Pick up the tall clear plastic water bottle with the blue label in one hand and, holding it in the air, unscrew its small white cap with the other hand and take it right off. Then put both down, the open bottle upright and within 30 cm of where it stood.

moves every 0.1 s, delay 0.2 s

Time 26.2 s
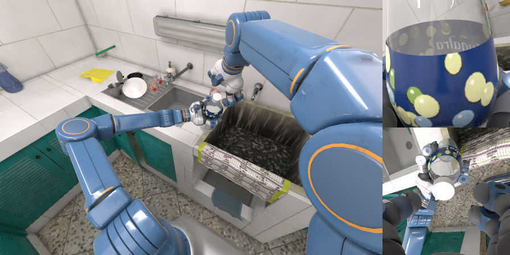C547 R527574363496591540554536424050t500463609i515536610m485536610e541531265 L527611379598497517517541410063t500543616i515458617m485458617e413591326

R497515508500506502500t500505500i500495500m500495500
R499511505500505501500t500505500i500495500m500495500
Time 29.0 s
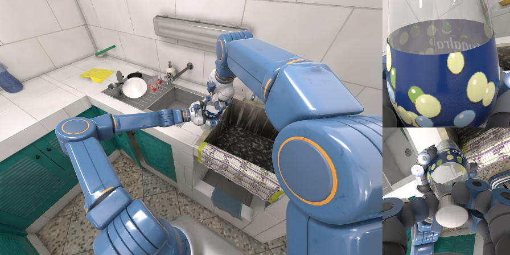C547 R525584368498592540546536419015t500482606i517514606m482526609e538535270 L527611379598497517517541410062t500543616i516458617m486458617e413591326

R500498499500491497500i496492495m507483489
R500498500500492497500
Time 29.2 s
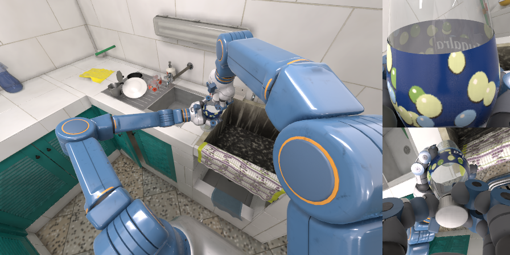C547 R525584369499592540552535422015t500482606i516514607m481525609e539535270 L527611379598497518517541410062t500544616i516458617m486458617e413591326

R500498500500492496500t500514489i495494496m510482488
R500498499501491496500
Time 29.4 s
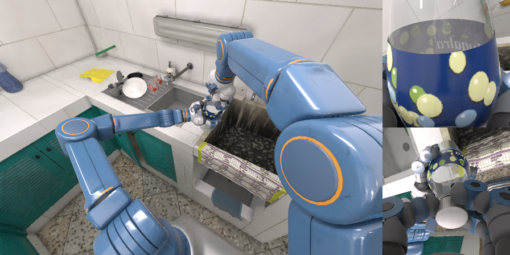C547 R525584369498592540558534426013t500483606i516512606m479525608e539535271 L527611379598497518517541410062t500544616i516459617m486458617e413591326

R500498499501491496500i495496498m512481488
R500497499500492497500
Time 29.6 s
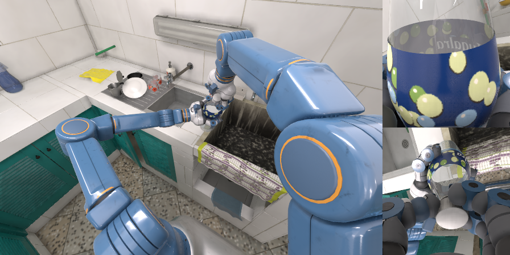C547 R525584369498592540563532429012t500483605i516511605m479525608e539535271 L527611379598497518517541410062t500544616i516459617m486458617e413591326

R499498500500491497500
R499498500501491496500m514481487
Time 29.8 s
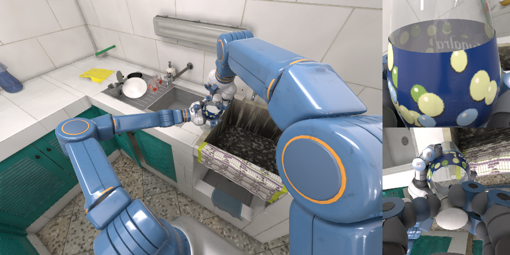C547 R525584369498591540569530434012t500483605i515511606m478525608e540535271 L527611379598497518517541410062t500544616i516459617m486458617e413591326

R500498500501491496500
R500497499500491496500t500513490m517482487
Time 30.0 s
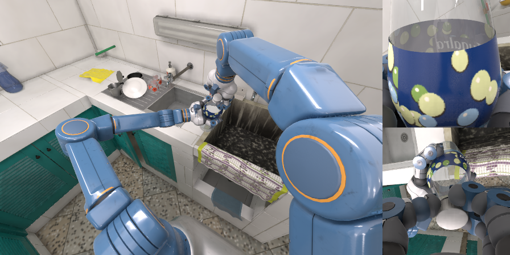C547 R525584369498592540573529438012t500484606i514511606m477525608e540536271 L527611379598497518518541411062t500544616i516459617m486458617e413591326

R500498499500491496500
R499498500501490496500
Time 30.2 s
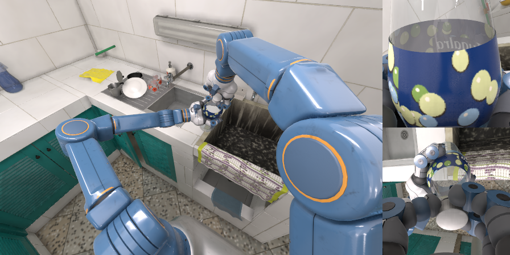C547 R525584369498591540578527443011t500484606i514511606m476524608e540536271 L527611379598497518518541411062t500544616i516459617m486458617e413592326

R499498500501490496500i496495496m519482486 Li498512498m498513498
R499498499500491496500
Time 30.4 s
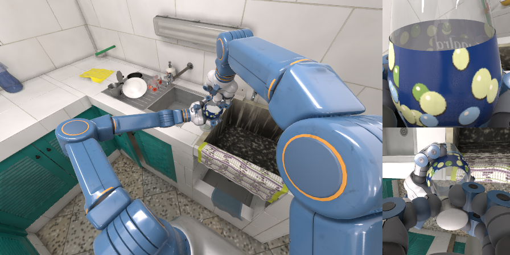C547 R525583369498592540582524448011t500484606i514511607m475524608e540536272 L527611379598497519518541411063t500544616i516459617m486459617e413592326

R499498499500491496500t499512490i495496497m521482486
R499498499500490496500
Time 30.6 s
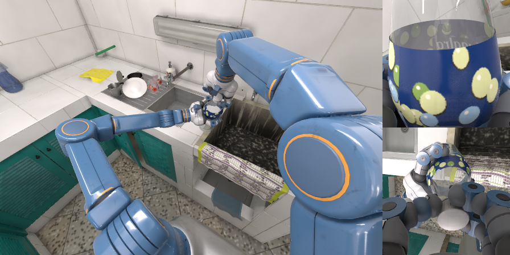C547 R525583370498591540586522453010t500485605i514511606m475524608e541536272 L527611379598497519518541411063t500544616i516459617m485459617e413592326

R499498499501490496500t499511490i494495496m522482485
R499498498501490496500
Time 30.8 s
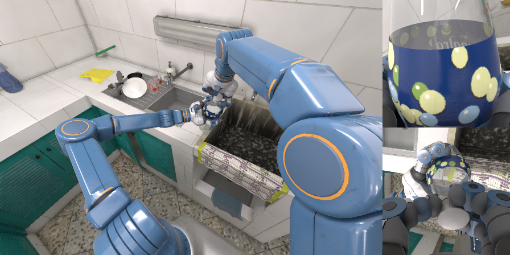C547 R525583370498592540589520459010t500485605i515511607m475524608e541536272 L527611379598497519518541411063t500544616i515459617m485459617e413592326

R499498498500490496500
R499498499500490495500
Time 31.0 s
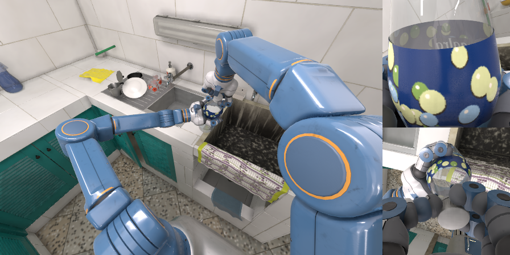C547 R524583370498591540592518465010t500485605i514512607m474523608e541536272 L527611379598497519518541411063t500544616i515458617m484459617e413592326

R499499499500490495500t499511491i493494495m525484486
R499499498500490496500t499511491
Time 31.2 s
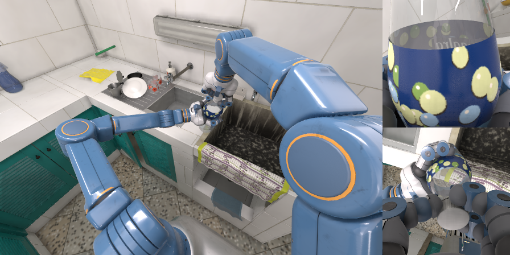C547 R524583370498591540594515471009t500485605i514512607m473522607e542536272 L527611379598497519519541411063t500544616i515458617m484459617e413592326

R499498498500490496500t499511491
R499498498500490495500t498510491m527485487
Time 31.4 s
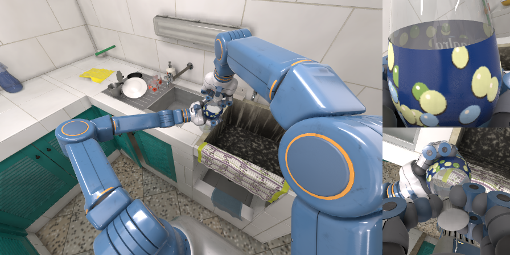C547 R524583370498591540597512477009t500485605i513512607m471521606e542536272 L527611379598497519519541411063t500544616i515458617m484459617e413592325

R499498498500490495500t498510491i494493494
R499499498500489496500t498510491i493493494
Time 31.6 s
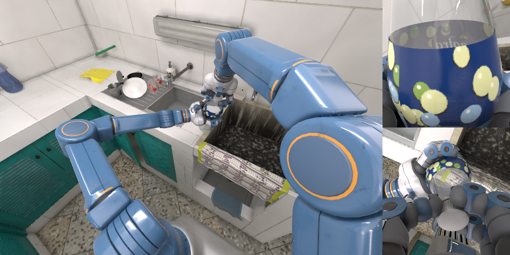C547 R524583370498591540598510483009t500486605i513513607m471521607e542536272 L527611379598497519519541411063t500544616i515458617m484459617e413592325

R499498498500489496500t498510491
R499498498500490495500t498510491
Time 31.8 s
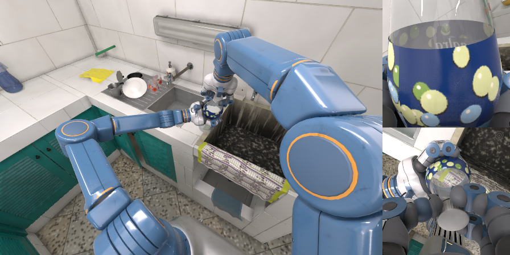C547 R524583370498591540599507488009t500486605i513513607m471521607e542536272 L527611379598497519519541411063t500544616i515458617m484458617e413592325

R499498499500490495500t498510491
R499499498500489495500t498510491 Li500513498m501513498
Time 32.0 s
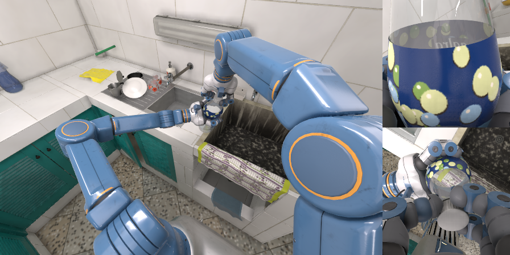C547 R524583369498591540600505495009t500486605i513513607m471521607e543536272 L527611379598497519519541411063t500544616i515458617m484459617e413593325

R499499498500489496500t498510491i492493494
R500498498500490496500t498510491
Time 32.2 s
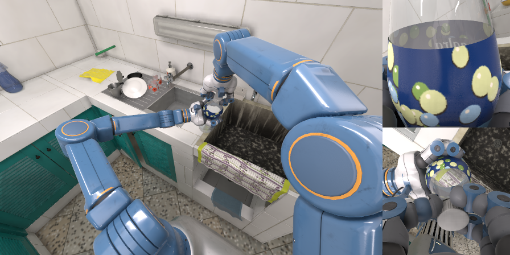C547 R523583370498591540600501501009t500486605i513513607m471521607e543536272 L527611379598497519519541411063t500544616i515458617m484459617e413592325

R500498499500491496500t497510492
R499498499500491496500t497511491
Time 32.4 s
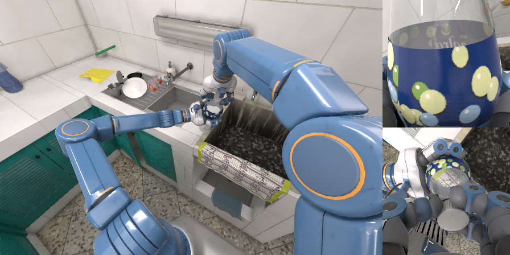C547 R523584369498592540600498509008t500486605i513512607m471521607e543536272 L527611379598497519518541410063t500544616i515458617m485458617e413592326

R499498499501491496500t497511491
R499498499501494497500t497511491
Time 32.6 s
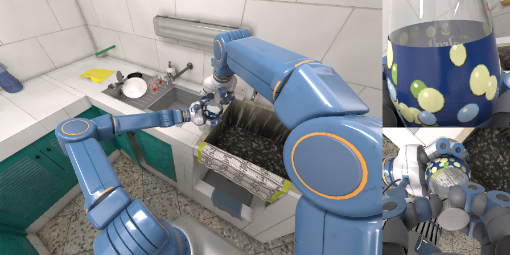C547 R523584369498592540599495516009t500485605i514511606m473523608e543537272 L527611379598497518518541410063t500544616i515458617m484458617e413591326

Rt497511491
R499498499500499500500t497511491
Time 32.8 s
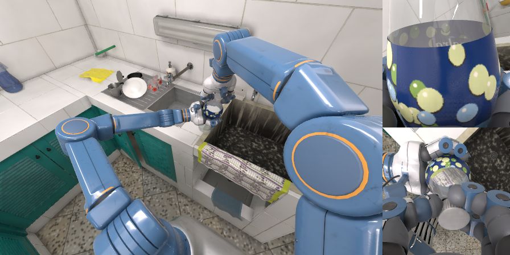C547 R523584369498592540597492523009t500485605i514511606m474524608e544537272 L527611379598498518517540410063t500544616i515458617m484458617e413591326

Rt497511491
Rt497511491i489496495m524482485
